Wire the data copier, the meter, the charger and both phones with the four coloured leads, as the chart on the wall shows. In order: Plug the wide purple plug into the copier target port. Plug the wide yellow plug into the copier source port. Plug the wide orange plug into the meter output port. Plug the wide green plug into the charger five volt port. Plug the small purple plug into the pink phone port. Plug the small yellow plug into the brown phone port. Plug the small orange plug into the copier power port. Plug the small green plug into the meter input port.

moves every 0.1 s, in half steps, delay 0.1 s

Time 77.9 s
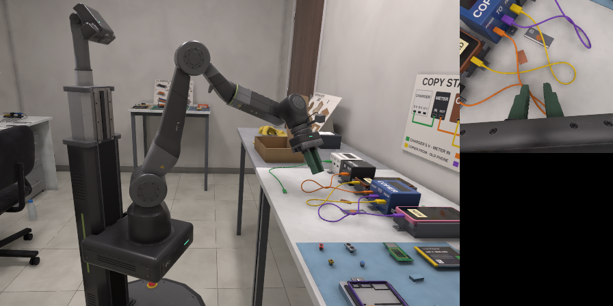C515 R569575471532584456418501443021e467490485

R433504529504554502500
R435504529502554502500
R437504529502552502500
R445504526502544502500
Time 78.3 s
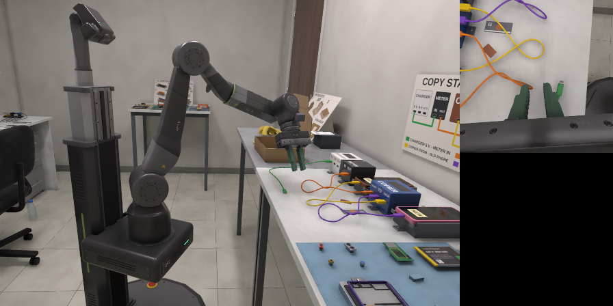C515 R553576479510585447401502485021e466490489

R457504520502534502500
R473502513502522502500
R488500505
hold
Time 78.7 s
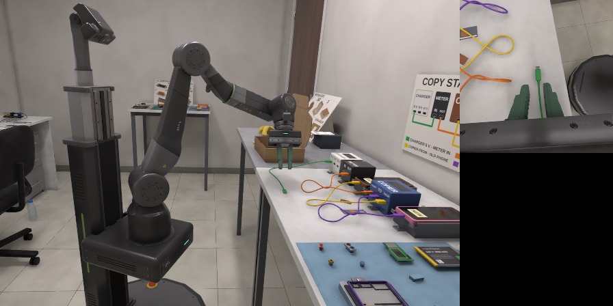C515 R547576482500585447400501502021e466491490

hold
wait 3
R500500498
hold
hold
